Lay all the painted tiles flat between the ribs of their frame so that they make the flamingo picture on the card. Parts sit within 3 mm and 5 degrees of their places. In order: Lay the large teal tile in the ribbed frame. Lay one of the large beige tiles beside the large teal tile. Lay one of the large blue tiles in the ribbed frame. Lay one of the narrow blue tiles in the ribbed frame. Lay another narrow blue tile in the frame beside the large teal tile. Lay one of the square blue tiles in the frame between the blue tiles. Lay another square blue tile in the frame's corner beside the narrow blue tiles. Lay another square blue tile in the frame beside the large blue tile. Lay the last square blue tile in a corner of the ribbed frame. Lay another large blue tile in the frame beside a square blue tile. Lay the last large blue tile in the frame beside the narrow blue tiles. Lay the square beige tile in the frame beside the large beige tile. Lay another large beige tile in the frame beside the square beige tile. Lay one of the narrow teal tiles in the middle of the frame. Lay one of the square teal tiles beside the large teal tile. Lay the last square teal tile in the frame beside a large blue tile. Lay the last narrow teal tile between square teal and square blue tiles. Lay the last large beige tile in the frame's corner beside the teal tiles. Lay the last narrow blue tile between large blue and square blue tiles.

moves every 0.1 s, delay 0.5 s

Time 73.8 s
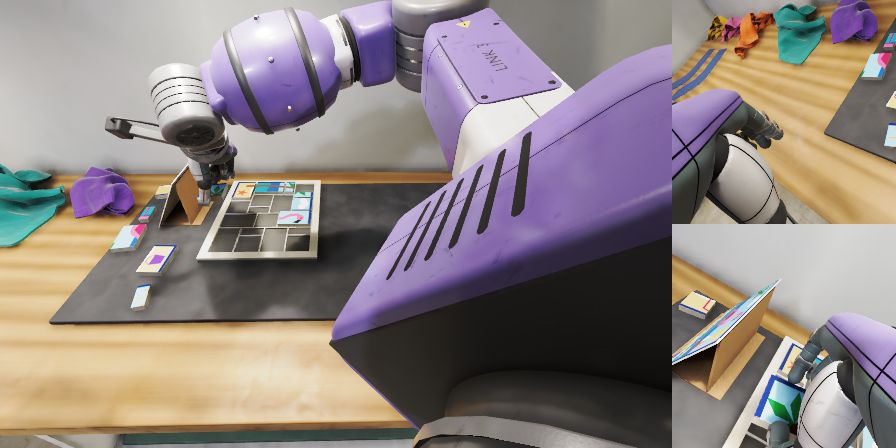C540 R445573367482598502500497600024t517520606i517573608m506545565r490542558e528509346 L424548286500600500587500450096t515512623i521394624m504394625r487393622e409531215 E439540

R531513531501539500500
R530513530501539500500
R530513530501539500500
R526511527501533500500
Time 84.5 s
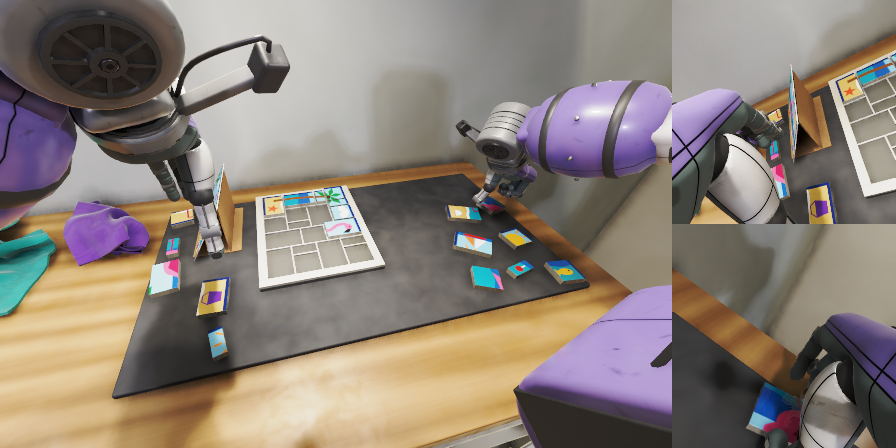C540 R589591386496599515591497541031t516515608i516578608m506544574r490540566e601522304 L463548318500600500547500412096t515512623i521394624m504394625r487393622e413531266 E472540

R500502500500501500500
R500504500
R501505500
R501505500
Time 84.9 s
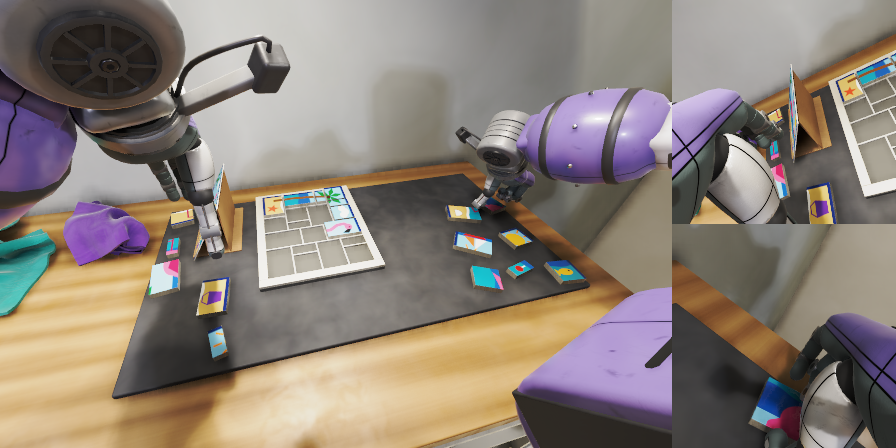C540 R589594386496599515590497543031t516515608i516578608m506544574r490540566e601522304 L463548318500600500547500412096t515512623i521394624m504394625r487393622e413531266 E472540

R500504500
hold
Rt500501500
hold
hold
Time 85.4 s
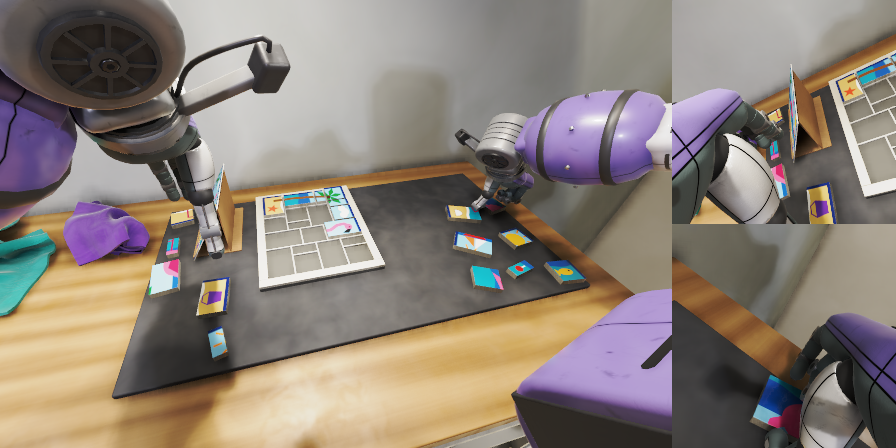C540 R589595386496599515591497542031t516515608i516578608m506544574r490540566e601523304 L463548318500600500547500412096t515512623i521394624m504394625r487393622e413531266 E472540

hold
R500502500
Rt500500499
hold
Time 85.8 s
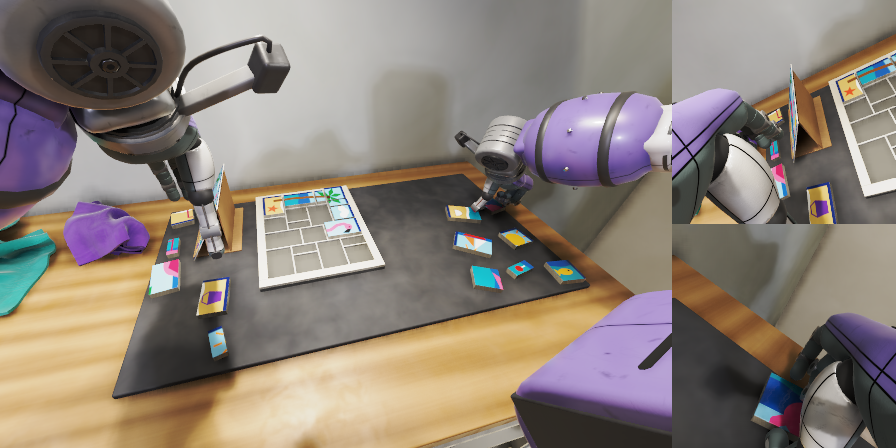C540 R589596386496599515591497542031t516515607i516578608m506544574r490540566e600523304 L463548318500600500547500412096t515512623i521394624m504394625r487393622e413531266 E472540

Rt500499500
hold
Rt500502500i500498500
Rt501509500i501492500
Rt501507500i501497500
Rt500503499i500498499m500500498r500500499
R500500500t500503498i500497498m500500497r500500497
R500497500t500502499m500500497
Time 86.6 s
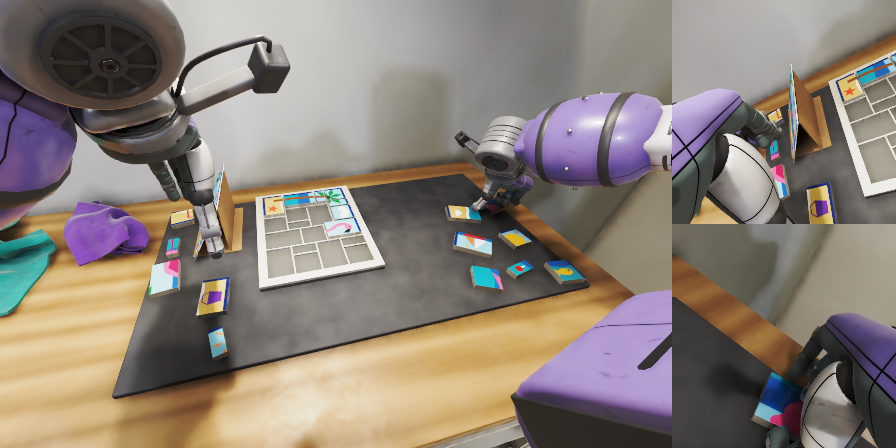C540 R589596386496599515591498542030t516516607i516578608m506544574r490540566e600523305 L463548318500600500547500412096t515512623i521394624m504394625r487393622e413531266 E472540

R500493500m500500497r500500497
R498488500501498500500t501503499m500500497r500500497
R494485499501495500500t501504499i501496499m500500497
R486485497500489500500m500500497r500500497
R477487494500481500500
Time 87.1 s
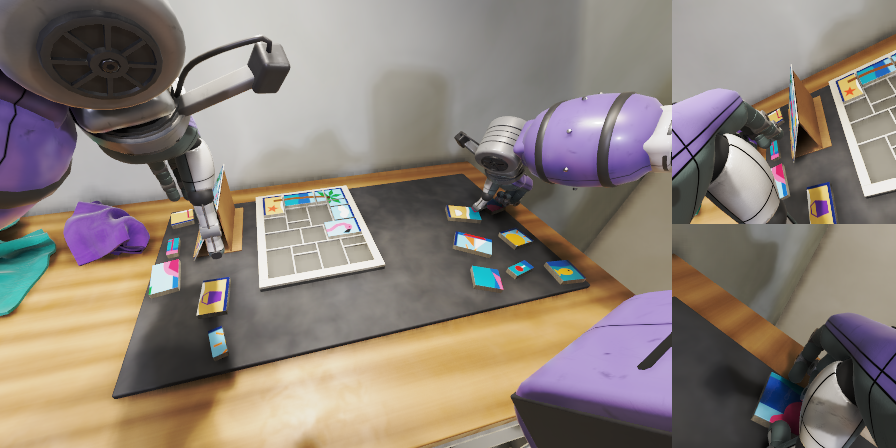C540 R589596386496599515591497542024t516521606i516574607m506544573r490540564e600523304 L463548318500600500547500412096t515512623i521394624m504394625r487393622e413531266 E472540

R468492491500473500500t500504499m500500497r500501498
R460496490500466500500
R456499489500463501500
R455500488500462501500m500501499r500501499
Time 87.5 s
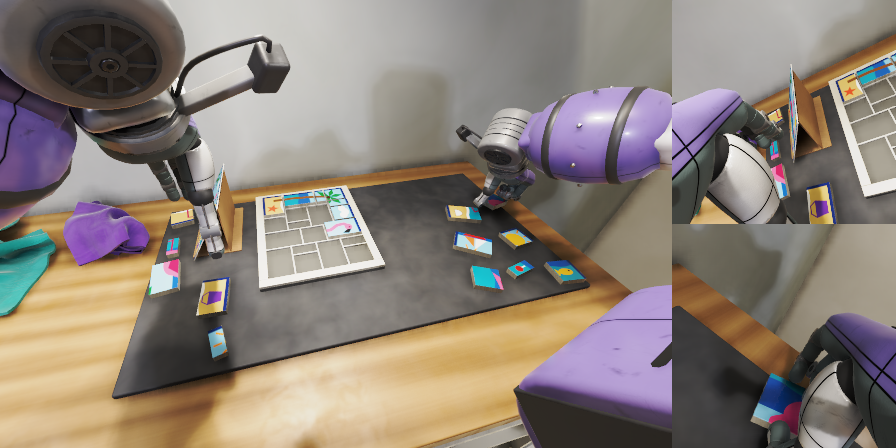C540 R588591386495599516589497545024t517520606i516574607m506544569r490540560e602523303 L463548318500600500547500412096t515512623i521394624m504394625r487393622e413531266 E472540

R454501488500460501500
R454501489500460501500
R455500489500461501500
R455500488500462502500
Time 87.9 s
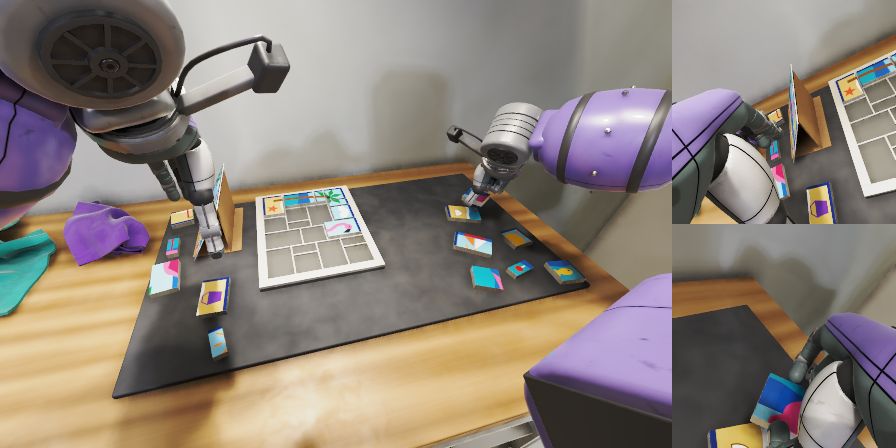C540 R574588382490599513566497575024t517520606i517574607m506544565r490541558e607526297 L463548318500600500547500412096t515512623i521394624m504394625r487393622e413531266 E472540

R454500488499461502500e489489514
R454500489499461501500e484487518
R454500489499461501500
R455500490499462501500
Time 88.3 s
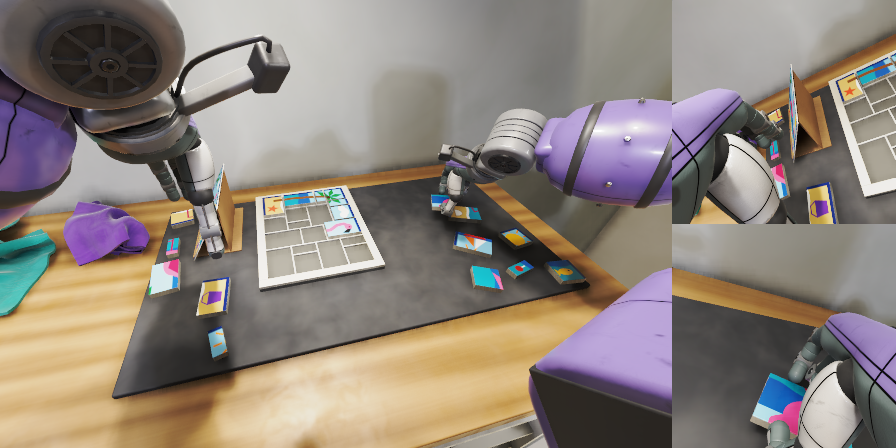C540 R555588377485599505513497599024t517520606i517574607m506545564r490542557e609528295 L463548318500600500547500412096t515512623i521394624m504394625r487393622e413531266 E472540

R455500490499462501500
R453500489499461501500
R452500489499460501500
R453500489500460501500
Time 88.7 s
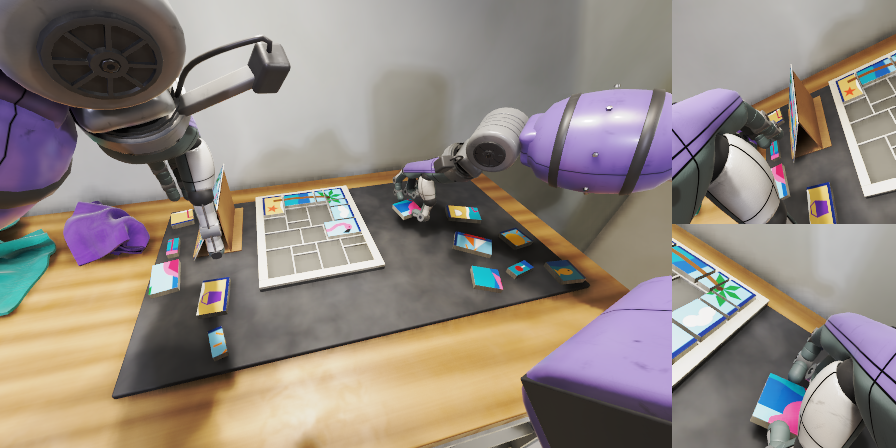C540 R535588372484599495457498590024t517520606i517574607m506545564r490542557e604523300 L463548318500600500547500412096t515512623i521394624m504394625r487393622e413531266 E472540

R455500488500462501500
R459501489499465501500
R466501492499472501500
R475502494500479500500
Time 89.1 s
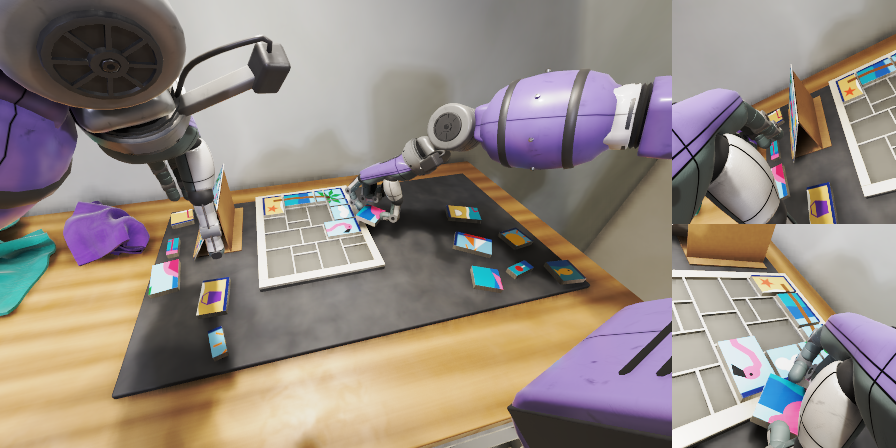C540 R516588367490598486415499553024t517520606i517574607m506545564r490542557e591520312 L463548318500600500547500412096t515512623i521394624m504394625r487393622e413531266 E472540

R486503496500488500500
R493504498500494500500
R499504500
R500504500
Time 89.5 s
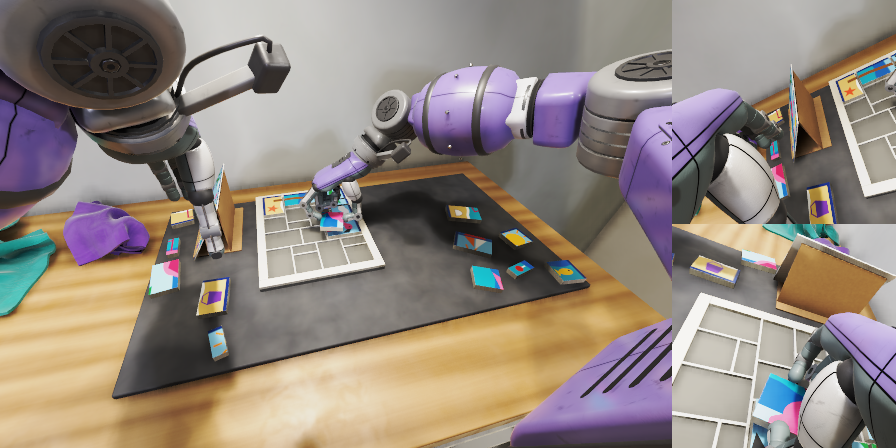C540 R497588362498598481400498499024t517520606i517574607m506545564r490542557e570523323 L463548318500600500547500412096t515512623i521394624m504394625r487393622e413531266 E472540

hold
R500502500
hold
hold
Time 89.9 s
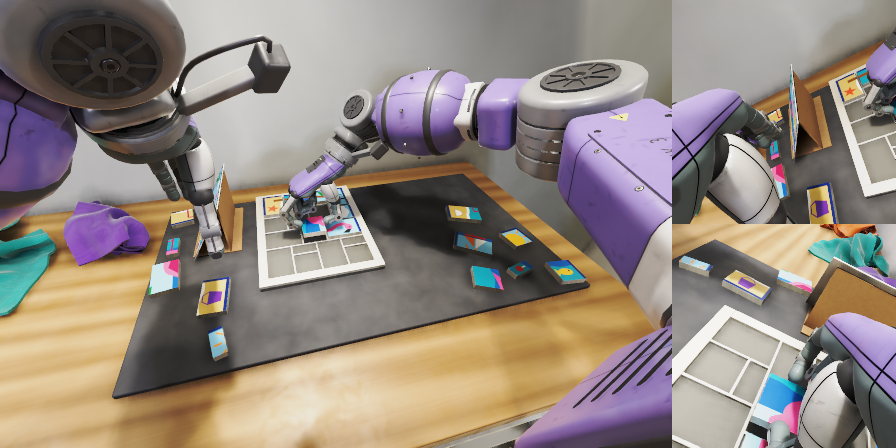C540 R489589360502598480402498478024t517520606i517574607m506545564r490542557e559526326 L463548318500600500547500412096t515512623i521394624m504394625r487393622e413531266 E472540

hold
R500501502498500500500
R501503502496501499500
R501505501
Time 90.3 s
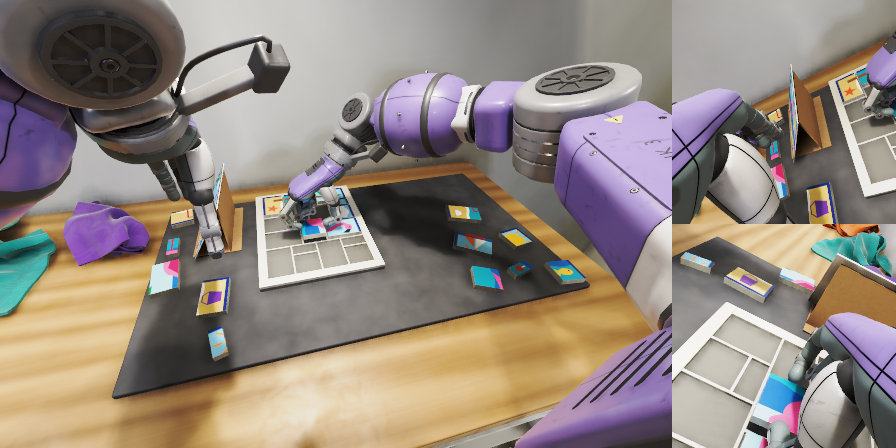C540 R489591360502598481403498478024t517520606i517574607m506545564r490542557e559526326 L463548318500600500547500412096t515512623i521394624m504394625r487393622e413531266 E472540

R500504501
R500503500
R500502500
hold
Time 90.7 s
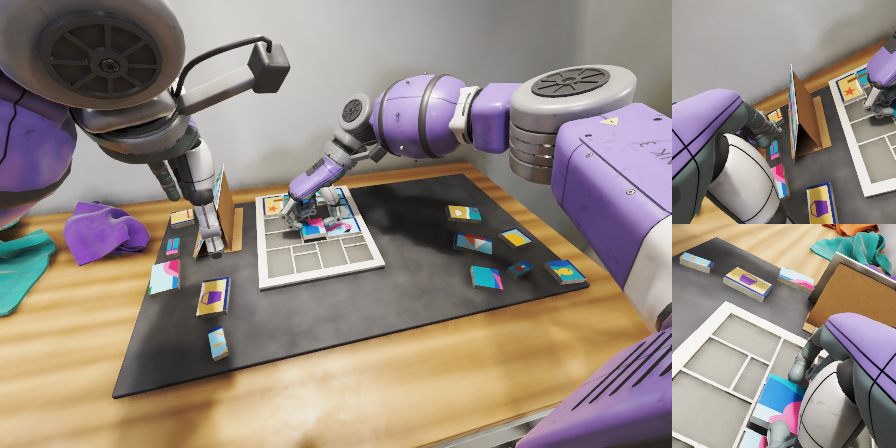C540 R489591361502598479402497478024t517520606i517574607m506545564r490542557e558527326 L463548318500600500547500412096t515512623i521394624m504394625r487393622e413531266 E472540

hold
R500500500
hold
hold
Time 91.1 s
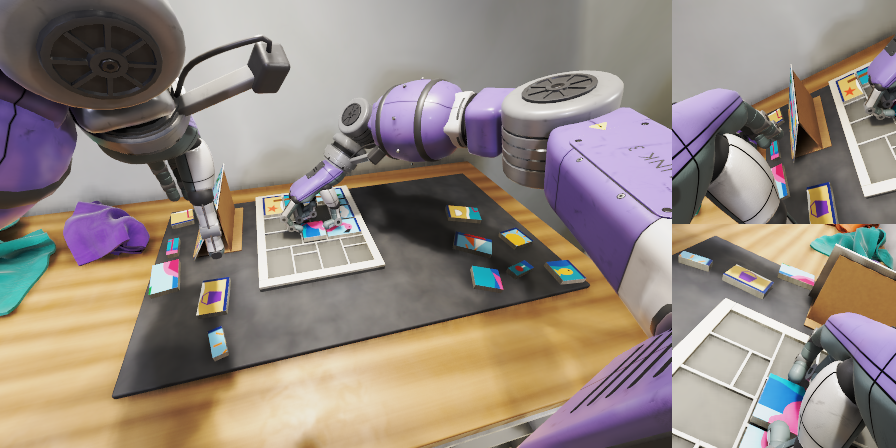C540 R489593361503597477402498479024t517520606i517574607m506545564r490542557e557528326 L463548318500600500547500412096t515512623i521394624m504394625r487393622e413531266 E472540

hold
hold
hold
R500501500
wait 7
